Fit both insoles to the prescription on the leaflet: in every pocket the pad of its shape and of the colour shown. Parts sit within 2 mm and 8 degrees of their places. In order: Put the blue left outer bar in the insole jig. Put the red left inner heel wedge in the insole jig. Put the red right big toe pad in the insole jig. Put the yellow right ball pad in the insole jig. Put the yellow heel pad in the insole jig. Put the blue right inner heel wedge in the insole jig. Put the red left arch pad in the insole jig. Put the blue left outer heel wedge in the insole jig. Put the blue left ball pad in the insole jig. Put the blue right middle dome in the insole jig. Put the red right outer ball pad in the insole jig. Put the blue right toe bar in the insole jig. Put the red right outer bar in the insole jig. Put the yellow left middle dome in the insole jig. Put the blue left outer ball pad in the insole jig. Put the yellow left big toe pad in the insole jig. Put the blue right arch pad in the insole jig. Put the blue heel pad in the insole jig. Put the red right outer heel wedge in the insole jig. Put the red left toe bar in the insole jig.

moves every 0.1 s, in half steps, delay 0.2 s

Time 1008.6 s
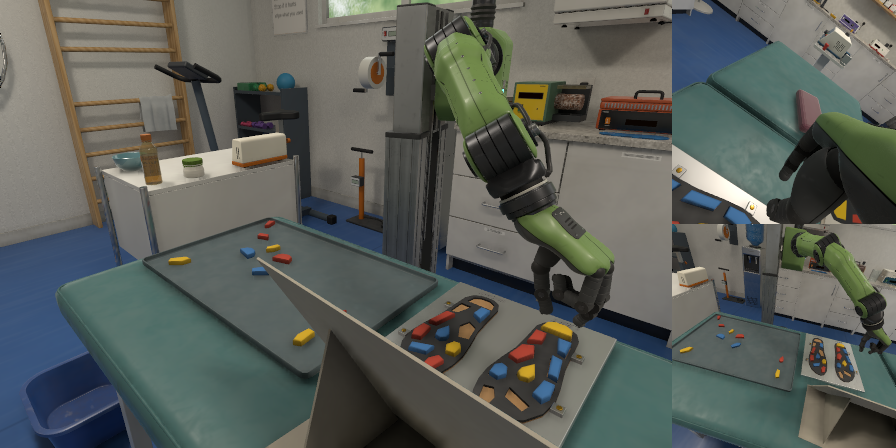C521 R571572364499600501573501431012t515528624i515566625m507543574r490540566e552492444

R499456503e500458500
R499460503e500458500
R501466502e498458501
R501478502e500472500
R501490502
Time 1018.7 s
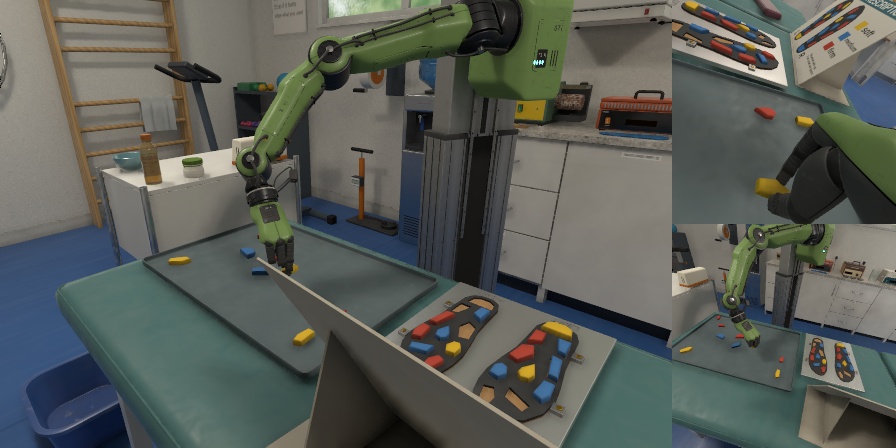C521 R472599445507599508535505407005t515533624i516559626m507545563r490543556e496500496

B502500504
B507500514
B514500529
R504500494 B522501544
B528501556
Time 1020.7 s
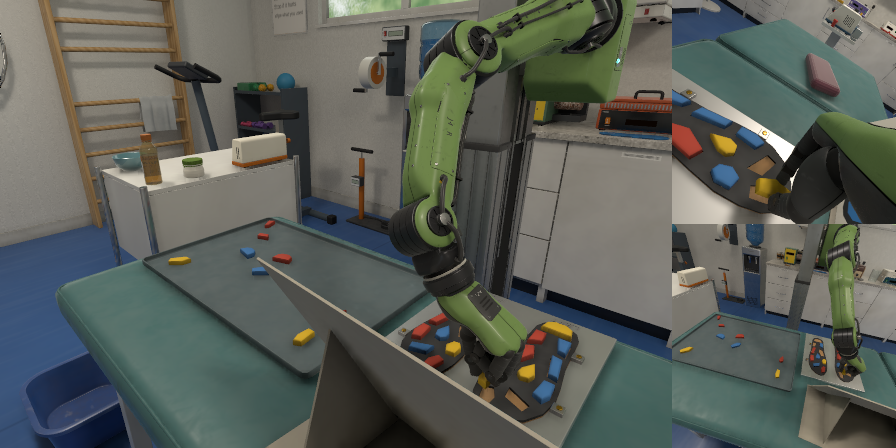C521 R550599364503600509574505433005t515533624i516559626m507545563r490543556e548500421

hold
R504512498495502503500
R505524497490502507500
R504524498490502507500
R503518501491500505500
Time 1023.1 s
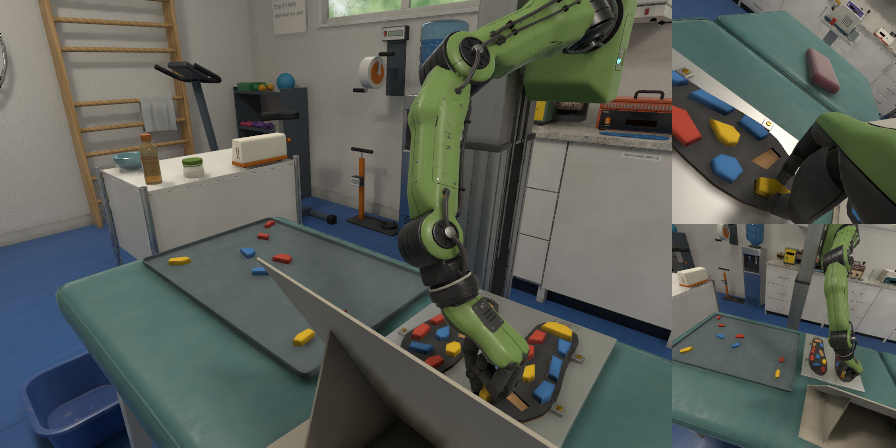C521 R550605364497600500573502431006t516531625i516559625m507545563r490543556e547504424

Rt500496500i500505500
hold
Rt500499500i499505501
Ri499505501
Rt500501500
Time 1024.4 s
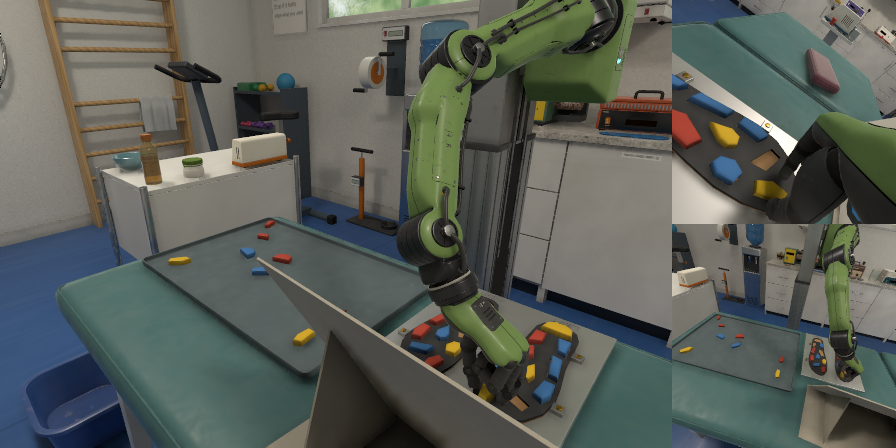C521 R550603364499600503573503432014t516528625i515568626m507545563r490543556e547502423

R414476513502518495500m499499507r500499506
R400488524498522496500r500499505
R404496531495522498500m500500505r500499504
R422496527496520500500m500500502
R445496519496516502500m500500502
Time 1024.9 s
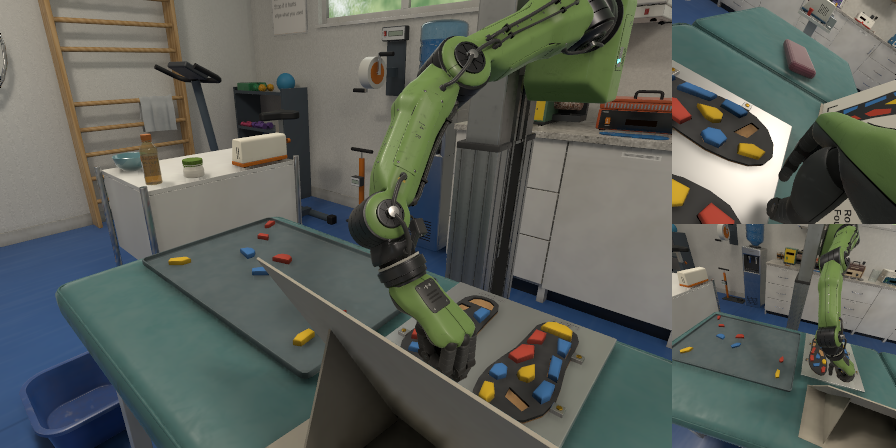C521 R529598368504600504562501421011t515529625i515565625m506544572r490541565e546507428

R471498510r500500501
R492498502
Rm500500501
hold
B499500499
B496500491
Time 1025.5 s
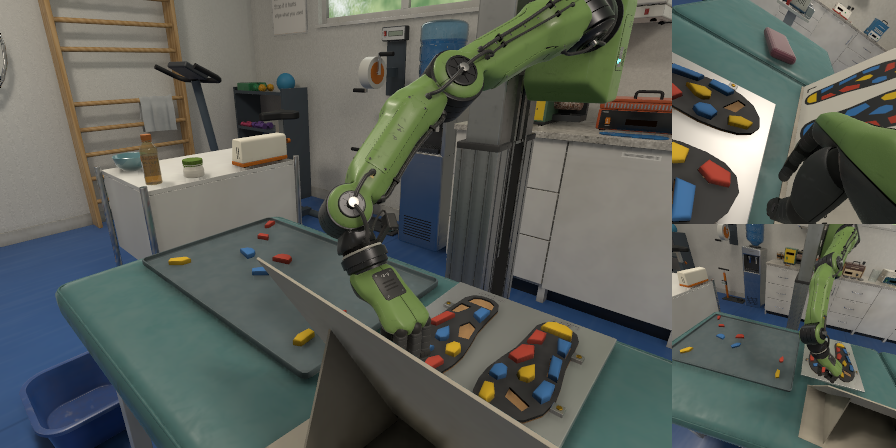C521 R522597371503600502556500417011t515528625i515565625m506543574r490540566e545510430

B489500477
R497500504 B481501462
R494500505 B475501449
B470502439
R499500503 B467502432
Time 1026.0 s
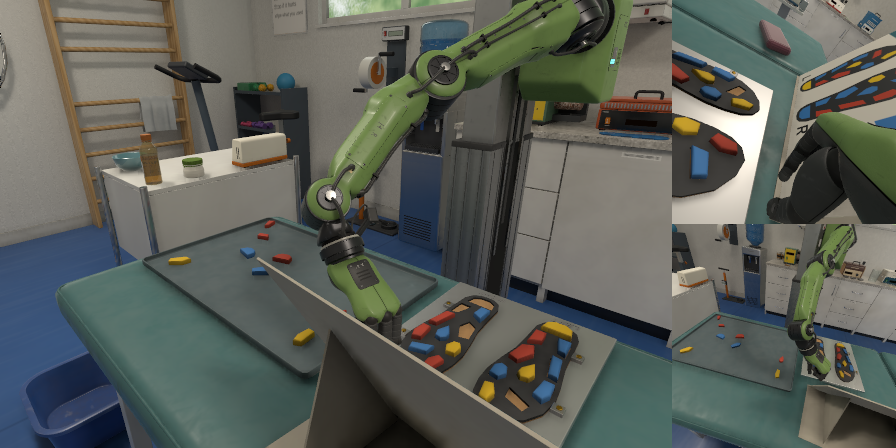C521 R506597384503600502549501413011t515529625i515565625m506543574r490541566e532510445

B465502430
B465502431
B467502434
B471502441
B476501452
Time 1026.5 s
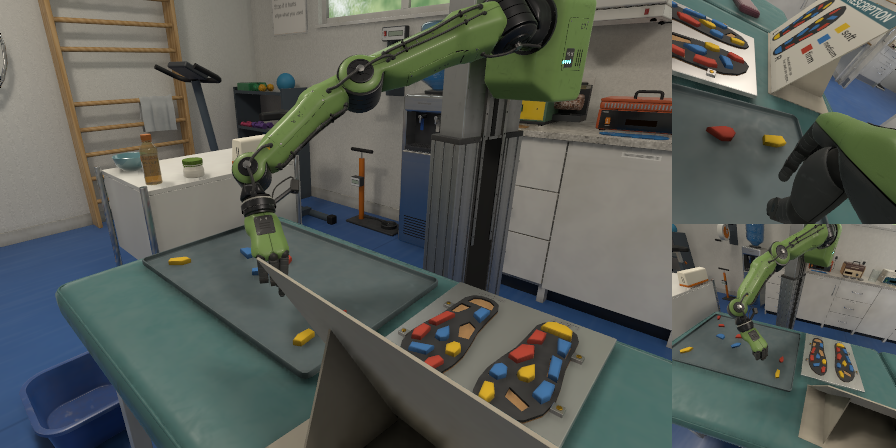C521 R464598435504600501525500403011t515529625i515565625m506543574r490541566e505510487

R503498496 B482501465
B489501479
R502500495
R504500494
hold
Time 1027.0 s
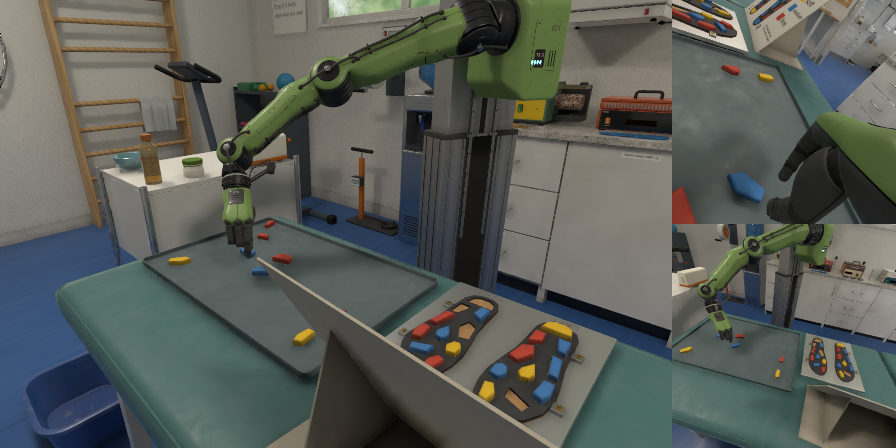C521 R448597468504600500511500401011t515529625i515565625m506543574r490540566e497510509

hold
R499500503
hold
hold
R521520494501500497500t500498500i500502500
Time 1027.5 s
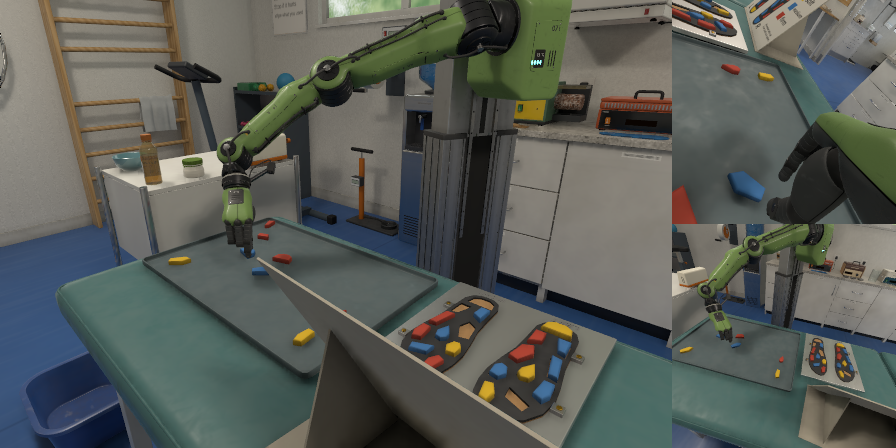C521 R448598466504600501511500401011t515529625i515565625m506543574r490541566e497510508

R540538491503500496500t500495500i500505500
R535538493502500499500i500505500
R519530497500500504500
R510522497498500505500
R506518499498500505500
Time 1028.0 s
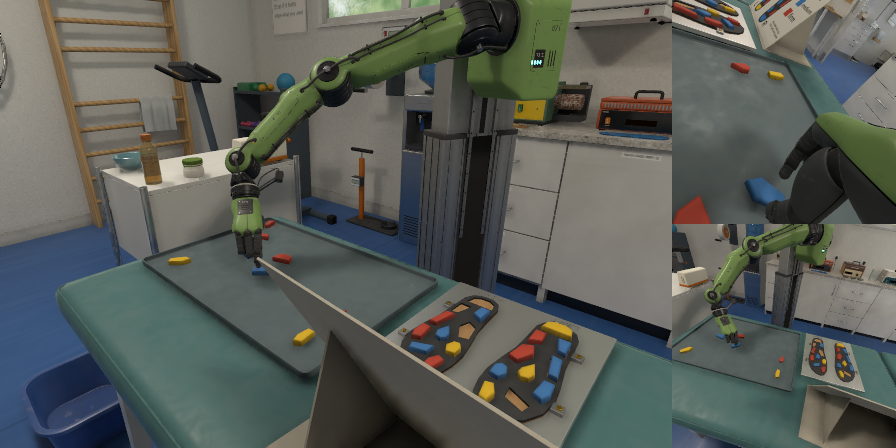C521 R455605465505600502511501401018t515524625i515569625m506544574r490540566e497511510

R503514501498500505500
R500508500497500504500
R500504500
hold
hold
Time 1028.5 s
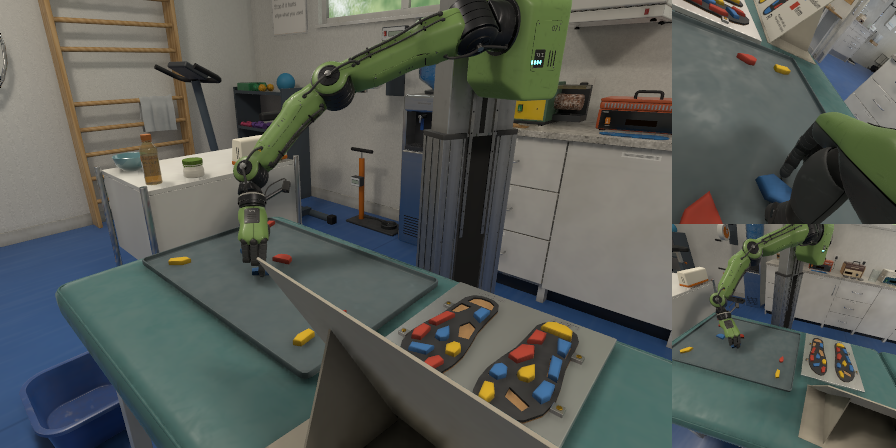C521 R456609465501600500511500401019t515524625i515570625m506544574r490540566e498513511

hold
Rt501507500i500496500
hold
Rt500507500i500496500
Rt500505500i500495500
Rt500505500
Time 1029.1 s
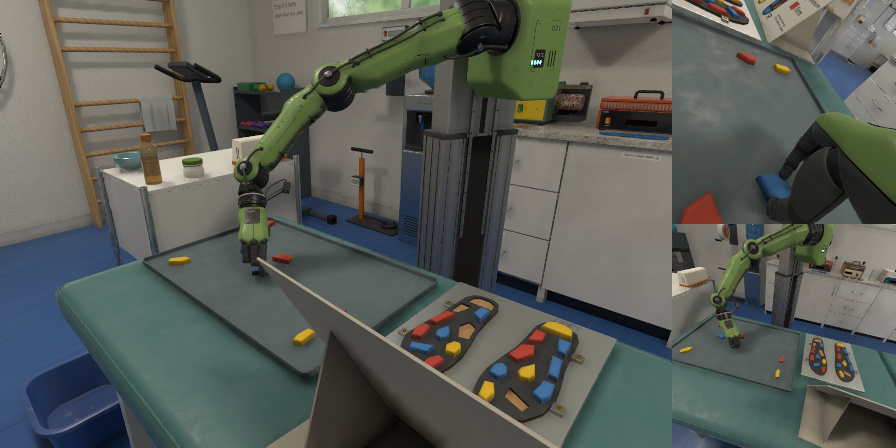C521 R456609465500600500511500401010t515530625i515567625m506544574r490541566e498513511

Rt500502499i500499499
Rt500506498i500495498m500500499r500500499
Rt500510496i501490497m500500497r500500497
R500496500t501511496i502489497
R500492500501498497500t501511497m500500497r500500497
R500484500503498496500m500500497r500500497
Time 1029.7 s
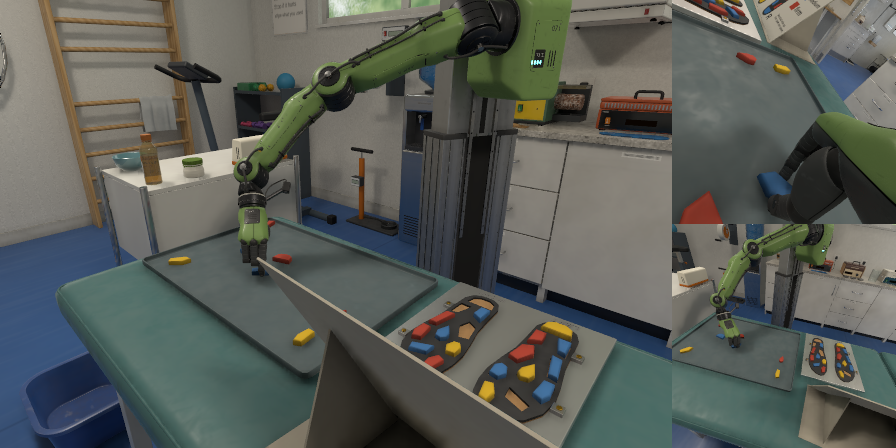C521 R456609465501600500511500401007t515532624i515565625m506544573r490541564e498513511

R500478500504500494500m500500497
R512470485504492491500m500500497r500500497
R535462455506480490500
R559466436506472490500m500500497r500501497
R574480435505470493500
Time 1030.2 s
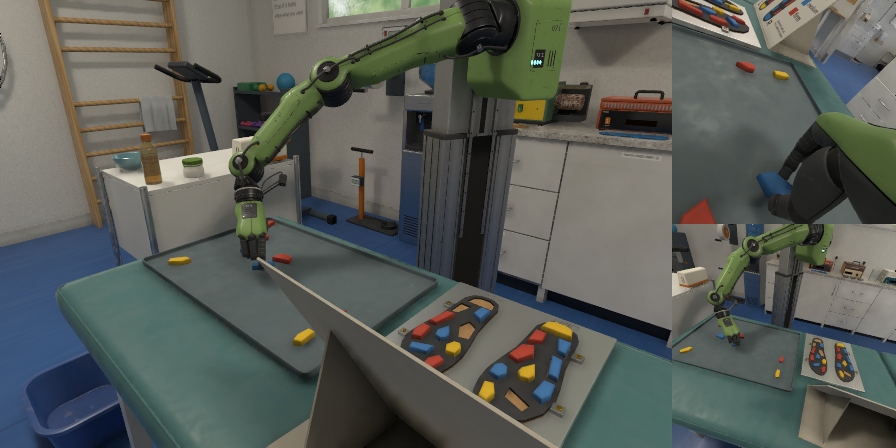C521 R458603462506600503516502401007t515532624i516565625m507544568r490541560e496507507

R581492438504472495500m500500497r500501498
R583498444501476497500
R576500452499480498500m500501498r500501498
R562500464500484500500
R542498476500488500500
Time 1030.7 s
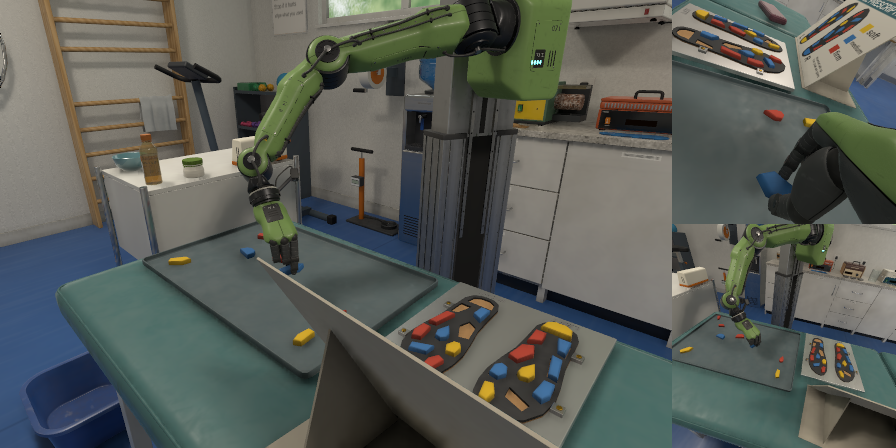C521 R479599445510599509541504409007t515532624i516565625m507544564r490542557e495498496

R518498491
hold
hold
B499500503
B497500513
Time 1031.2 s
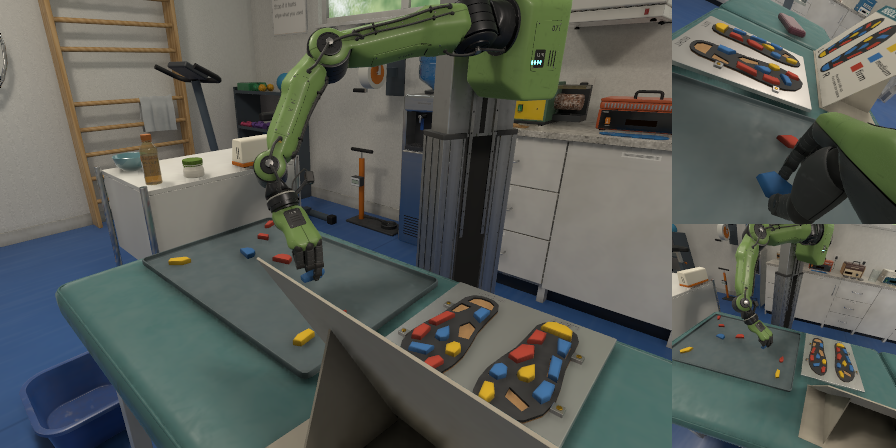C521 R486599441509599510547504412008t515532624i516565625m507545563r490543556e496496494

B494500527
R502500499 B492500542
B489499555
R504498498 B487499564
B485499571
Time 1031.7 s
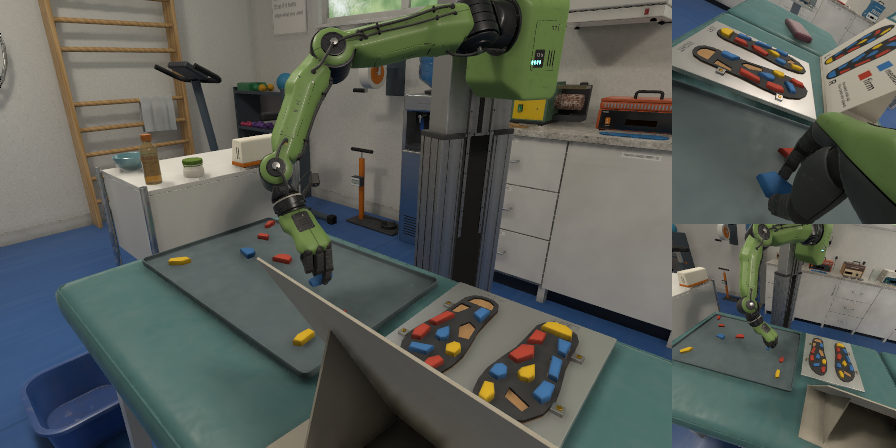C521 R494599433508599510555504416008t515532624i516565625m507545563r490543556e500496485

R502498499 B484499577
Rt503510497i501490497m500500499r500501500 B484499580
R502500499 B484499579
B484499574
B486499569
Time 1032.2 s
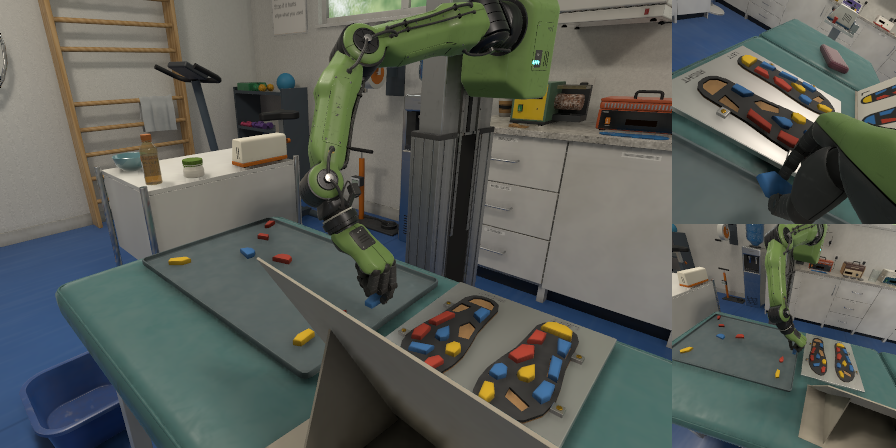C521 R523599413505599512574504433008t516532624i516565625m507545563r490543555e516496464

Rt500511497 B488499559
R500500500 B490499547
R498500501 B493499533
R496500502 B496499518
hold
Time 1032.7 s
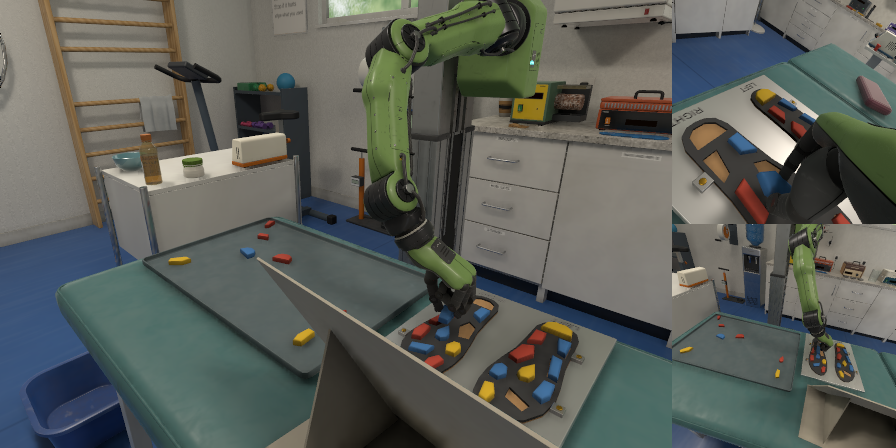C521 R550599403503599513587504451008t516532624i516565625m507545563r490543556e531496453

R496500502
R498500501
hold
hold
hold
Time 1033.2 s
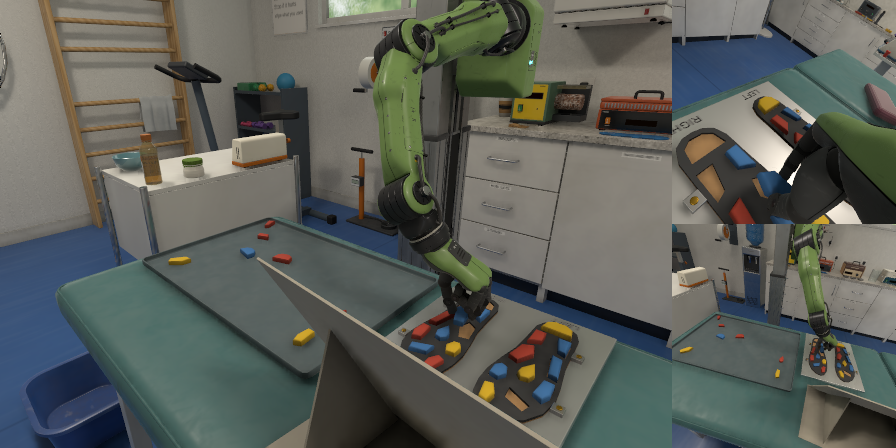C521 R552599403502599513588504452008t516532624i516565625m507545563r490543556e531496452

hold
R511510499490496503500 B500500500
R519522497482492505500
R513520500484496504500
R505516502490500503500t499510497
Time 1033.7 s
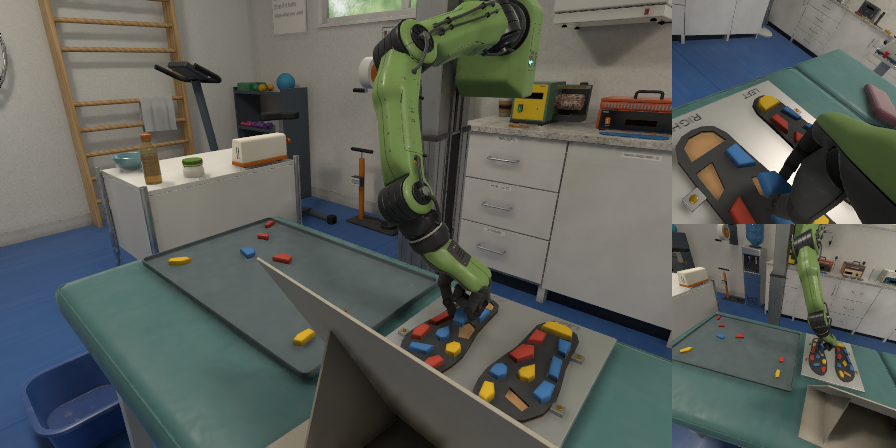C521 R553601403501600508589503454008t516532624i516565625m507545563r490543556e530497453

R501512502492500502500
R501508502
R501506502496500502500
R500506500496500502500
hold
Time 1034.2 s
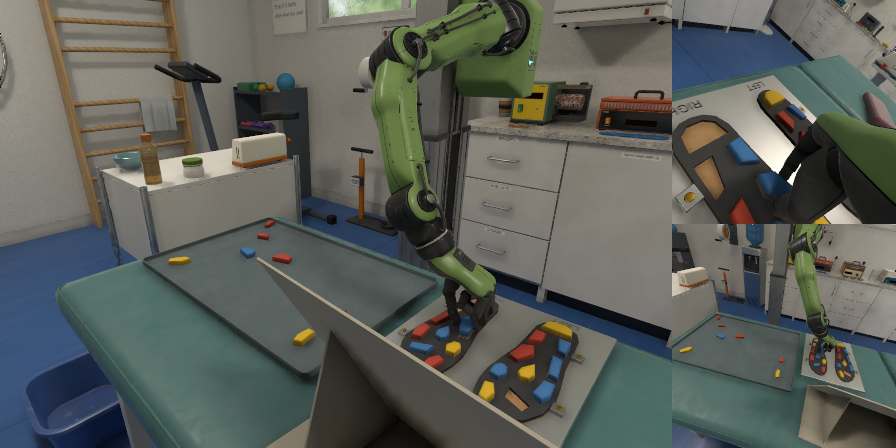C521 R554605403499600500589501455008t515532624i516565625m507545563r490543556e529500455

hold
R500500500
hold
Rt501508498i501492498
Rt500503499i500497499
Rt500499500i500501500
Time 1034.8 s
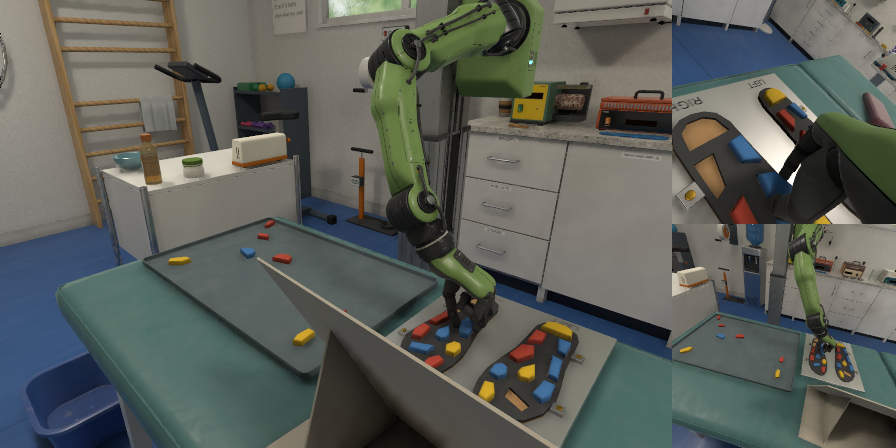C521 R554605403498600498589501455008t515532624i516565625m507545563r490543556e529500456

Rt500498500i500502500
Rt500498500i500502500
hold
Rt500497500m500500501r500499501
Rt500497500i500499500m500499505r500498505
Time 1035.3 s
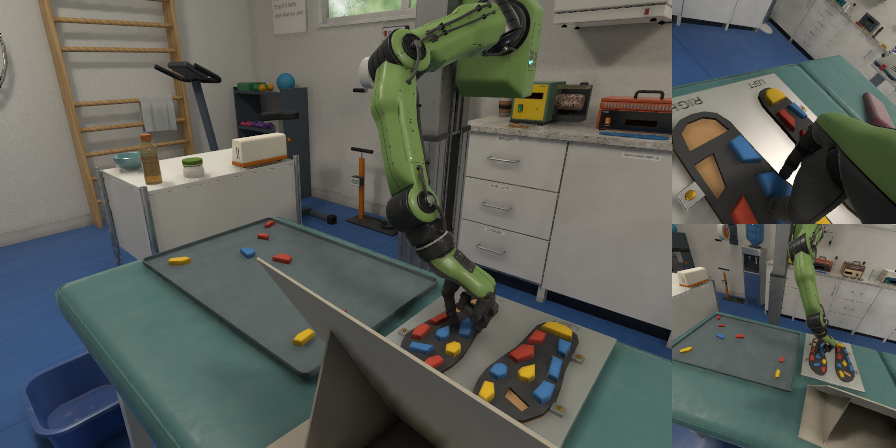C521 R554605403498600498589501455012t515530624i515568625m507545563r490543556e529500456

Rt500497500m500499506r500498506
Rm500500506r500498506
Ri500500501m500500505r500499505
Rm500500505r500499504
Rm500499503
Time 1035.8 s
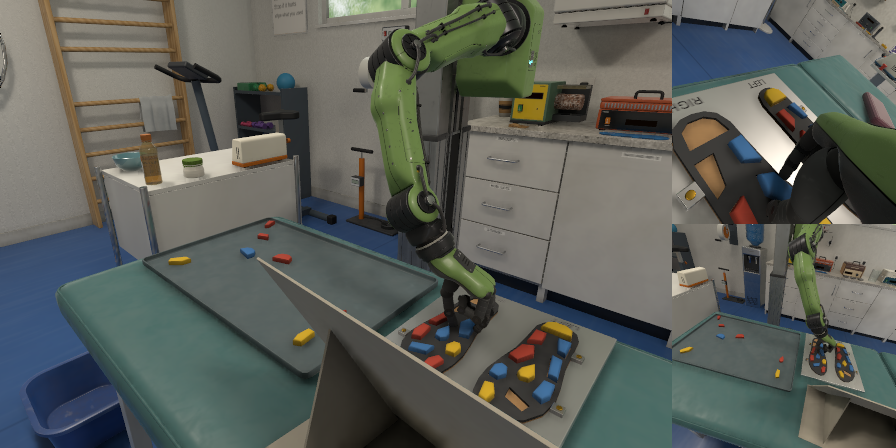C521 R554605403498600499589501455014t514526624i515567625m507544570r490540563e529500456

Rm499500502
R500490500m499500502r500500501e498492501
R500476500e498476501
R501460502m500500501e502462499
R501448502e503454496
